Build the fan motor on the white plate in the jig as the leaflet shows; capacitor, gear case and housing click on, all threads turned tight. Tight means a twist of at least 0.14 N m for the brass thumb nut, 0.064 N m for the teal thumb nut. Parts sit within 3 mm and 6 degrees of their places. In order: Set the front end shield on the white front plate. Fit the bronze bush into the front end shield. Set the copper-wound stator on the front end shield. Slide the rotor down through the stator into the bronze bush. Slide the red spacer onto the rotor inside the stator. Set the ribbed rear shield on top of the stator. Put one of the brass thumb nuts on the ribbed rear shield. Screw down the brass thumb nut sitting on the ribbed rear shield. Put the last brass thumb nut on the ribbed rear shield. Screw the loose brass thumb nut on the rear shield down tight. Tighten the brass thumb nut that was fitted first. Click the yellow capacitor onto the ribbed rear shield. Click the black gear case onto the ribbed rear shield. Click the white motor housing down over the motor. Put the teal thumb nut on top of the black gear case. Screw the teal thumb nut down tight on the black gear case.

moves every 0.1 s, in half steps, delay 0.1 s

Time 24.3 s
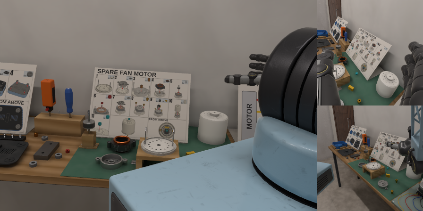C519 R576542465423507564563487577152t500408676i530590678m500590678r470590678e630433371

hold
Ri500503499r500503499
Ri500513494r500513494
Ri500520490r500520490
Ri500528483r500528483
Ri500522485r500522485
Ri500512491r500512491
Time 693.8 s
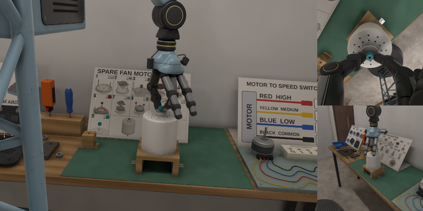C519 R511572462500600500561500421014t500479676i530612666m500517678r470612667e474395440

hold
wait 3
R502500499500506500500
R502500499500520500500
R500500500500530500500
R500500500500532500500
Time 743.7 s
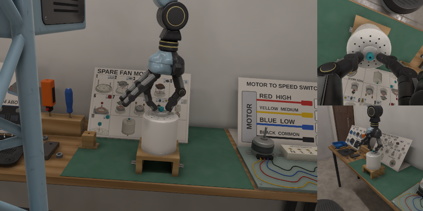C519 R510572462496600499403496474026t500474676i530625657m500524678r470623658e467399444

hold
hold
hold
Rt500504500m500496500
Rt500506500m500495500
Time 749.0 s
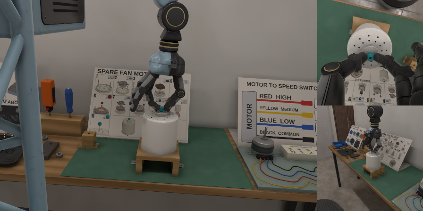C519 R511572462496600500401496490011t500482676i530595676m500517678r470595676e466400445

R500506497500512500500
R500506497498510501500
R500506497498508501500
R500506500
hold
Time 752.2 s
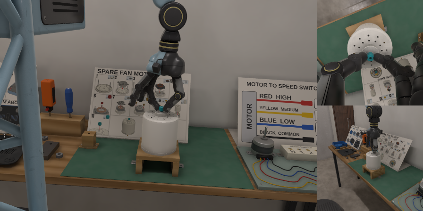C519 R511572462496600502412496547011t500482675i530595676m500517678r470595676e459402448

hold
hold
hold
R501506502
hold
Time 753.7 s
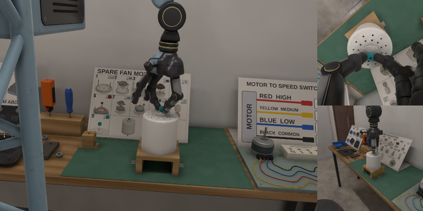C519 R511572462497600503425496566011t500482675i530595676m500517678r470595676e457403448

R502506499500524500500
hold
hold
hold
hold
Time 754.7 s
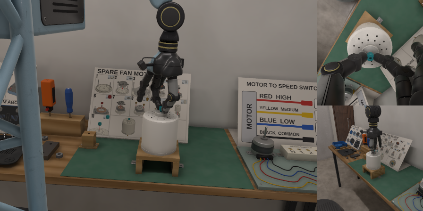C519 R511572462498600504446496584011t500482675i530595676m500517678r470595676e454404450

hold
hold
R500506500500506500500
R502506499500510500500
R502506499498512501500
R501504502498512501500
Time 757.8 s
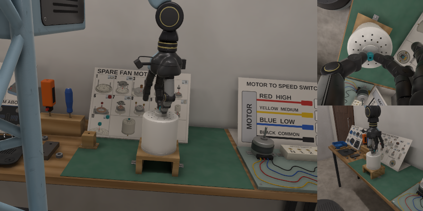C519 R511572462499600504470496595011t500482675i530595676m500516678r470595676e452405450

R500506500500510500500
R501506502500508500500
hold
R500506500500502500500
hold
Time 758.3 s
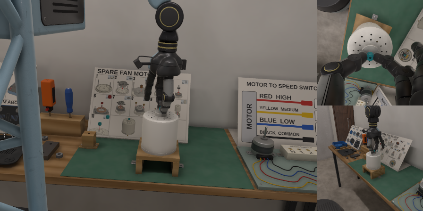C519 R511572462499600504475496597011t500482675i530595676m500516677r470595676e451405450

hold
hold
R501506502500486500500
R503506500500474500500
R503506500500480500500
hold
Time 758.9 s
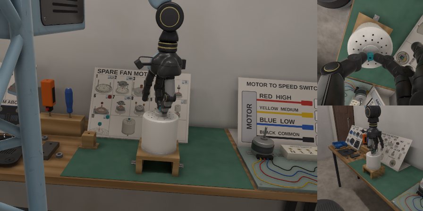C519 R511572462499600504464496593011t500482675i530595676m500516677r470595676e452405450

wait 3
R500504500t500516494m500473488
R500502500t500515495m500475489
Rt500514495m500477490
Rt500513495m500478490
Rm500479491
Rm500480491
Rt500512496m500480492
hold
Rm500481492
hold
Rt500511496m500482493
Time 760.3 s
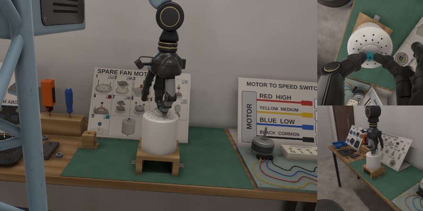C519 R511572462499600504463496593012t500481676i530595676m500516678r470595676e452405450

Rt500510497m500484494
R502502499t500509497m500485494
Rm500486495
Rm500487495
Rt500508497
hold
Rm500488495
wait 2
R500500500t500506498m500489496
Rm500490497
Rt500505498i500501499r500501500
Ri500503499m500491497r500503499
Rt500505499i500504498r500504498
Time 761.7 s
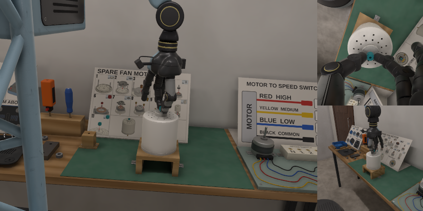C519 R511572462499600504463496593013t500481676i530595676m500517678r470596676e452405450

Ri500505498r500504498
Ri500504498r500504498
Ri500504498m500492497r500504498
Ri500503498
hold
Rt500504499m500494498r500502499
Rt500501500i500500501m500498500r500500501
Rt500499500i500499501m500501500r500499501
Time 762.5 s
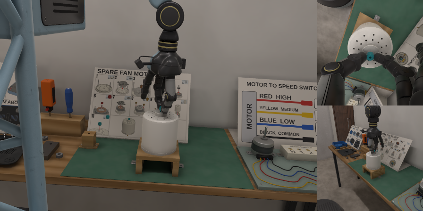C519 R511572462499600504463496593014t500481677i530603672m500518678r470603672e452405450

Rr500498501
Rt500499500
Rt500499500m500501500
Rt500496500m500503500
Rt500492500i500508495m500507500r500508495
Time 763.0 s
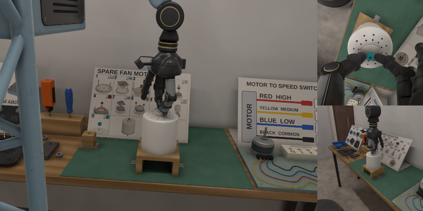C519 R511572462499600504463496593017t500479677i530602673m500520678r470601673e452405450

Rt500494499i500515490m500505500r500515490
Rt500497499i500516489m500502500r500516489
Ri500514490r500513491
Ri500509493r500509494
Ri500506495r500507495
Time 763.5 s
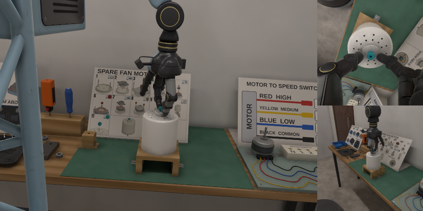C519 R511572462499600504463496593028t500474676i530620661m500524678r470619661e452405450

hold
hold
Rr500501499
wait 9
R498498501497528500500
R497496502494558499500
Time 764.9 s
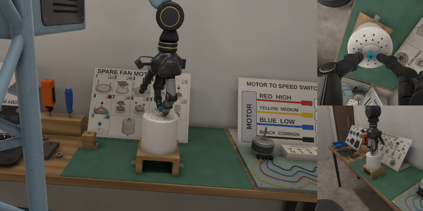C519 R511572462499600504465496594027t500474676i530624658m500524678r470623658e451405450

R494496505493572498500
R494498502496576498500
R500500500499582498500
R503500498500584500500e467528513
R500500500500584500500
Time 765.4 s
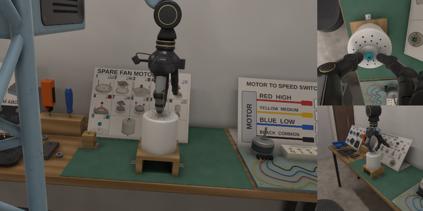C519 R511572462500600500534500594027t500474676i530624657m500524678r470623658e439412454

R498500501500580500500e461532512
R500500500500550500500
R502500499500518500500
R503500500
hold
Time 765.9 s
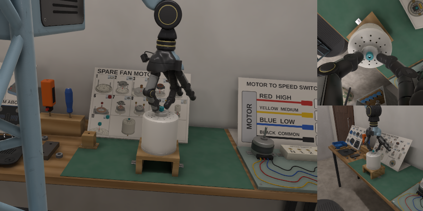C519 R510572462500600500572500569027t500474676i530624657m500524678r470623658e434417456

R498500501
hold
hold
R499500498505500496500
R499500498507500492500
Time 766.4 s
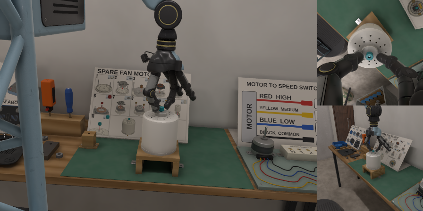C519 R510572462500600500572500570027t500474676i530624657m500524678r470623658e434416456

R498498497
hold
hold
hold
hold
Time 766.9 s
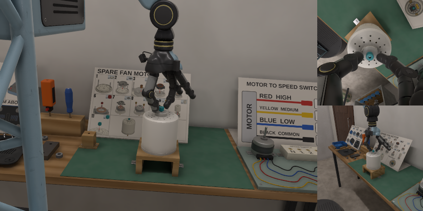C519 R510572462503600503572496570027t500474676i530624657m500524678r470623658e433415455

Rt500502500m500498500
Rt500505500m500495500
Rm500495500
Rt500505500m500495500
Rt500505500m500495500
Rt500505500m500495500
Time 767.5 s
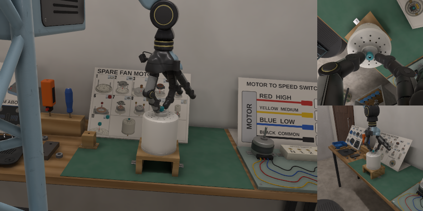C519 R510571462503600503572496570018t500478676i530624657m500519678r470623658e433415455

Rt500501500m500499500
Rt500502499i500498501m500495498r500500499
Rt500503498i500494505m500493497r500496503
Rt500505498i500493506m500492497r500495504
Ri500492506m500493498r500496503
Ri500492506r500499501
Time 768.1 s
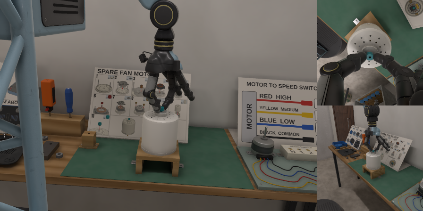C519 R510572462503600503572496570013t500480676i530620661m500517678r470616664e433415455

Ri500492506
Ri500492505r500502499
hold
hold
R500502500t500508498m500488496
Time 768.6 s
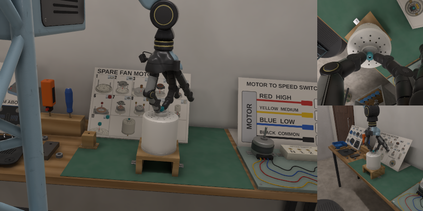C519 R510572462503600503572496570012t500481676i530606670m500516678r470613666e433415455

Rt500512496i500498501m500482493r500498501
Rt500514495i500494503m500479491r500496503
Ri500492504r500494504
Ri500493504r500493504
Ri500494503r500496502
Rr500496502
Rr500494503
hold
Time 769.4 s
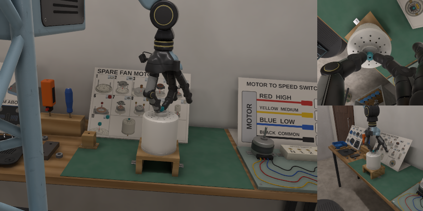C519 R510572462503600503572496570011t500481676i530596675m500516678r470605671e433415455

Ri500499501r500494503
R502502499t500516493m500475488r500495502
R502504499t500523489i500501500m500465481
R500506500i500500499m500464480r500497501
R500506500t500523489i500499500
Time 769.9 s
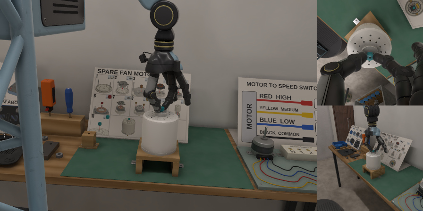C519 R510572462503600503572496569010t500482675i530596676m500516678r470596675e433415455

Rr500499501
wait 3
R500508500
R500510500
hold
hold
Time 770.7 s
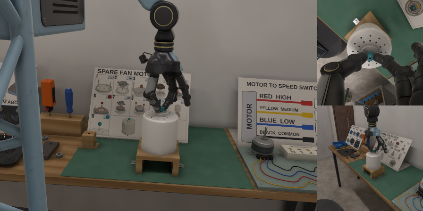C519 R510572462503600503572495569010t500482675i530595676m500516678r470595676e433415455

hold
hold
hold
R498512501
R497514500
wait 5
R498510501
R498508501
hold
hold
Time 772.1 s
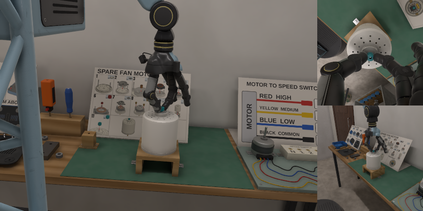C519 R510572462503600503572495569010t500483675i530595676m500516678r470595676e433415455

R499508498
hold
R500508500
hold
hold
hold
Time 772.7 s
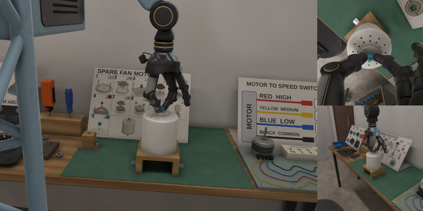C519 R510572462503600503572495569010t500483675i530595676m500516678r470595676e433415455

R499504498t500520491m500467483r500499500
R499502498t500518492m500469485
Rt500517493m500471486
Rt500516493m500473487
Rt500516494m500474488
Rt500515494
Rm500475489
Rm500476489
Rt500515494
hold
Rt500514495m500478491
R498502501t500512495m500480491
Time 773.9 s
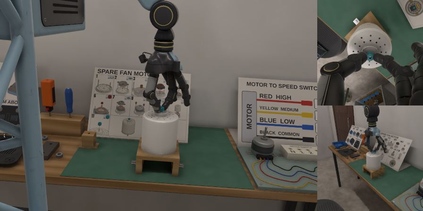C519 R510572462503600503572496569011t500482675i530595676m500516678r470594676e433415455

R498500501t500511496m500481493
R500500500m500482493
Rt500510496m500483493
hold
Rm500484494
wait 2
Rt500515494i500502499m500476489r500503499
R500502500t500521490m500467483
Rt500522490i500501500m500466482r500501499
Rr500499500
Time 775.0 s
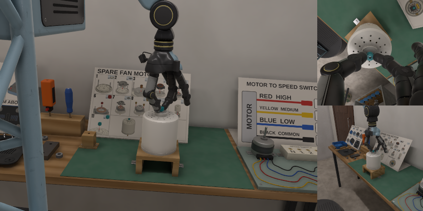C519 R510572462503600503572496570010t500482675i530596676m500516678r470595676e433415455

Ri500499501
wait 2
R500502500500480500500
R500502500500462500500
R500502500500452500500e510498500
R500502500500454500500
R500502500500470500500
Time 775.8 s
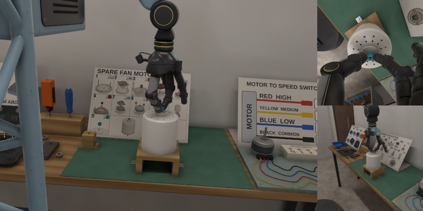C519 R510572462502600504551496586011t500482675i530595676m500516678r470595676e435414455

hold
R500502500
hold
hold
R500502500500472500500
R500504500501442502500
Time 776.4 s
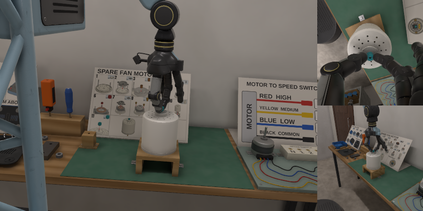C519 R510572462502600504543495590011t500482675i530595676m500516678r470595676e435414455

R500504500501428502500
R500502500498432501500
R498502501498456501500
hold
hold
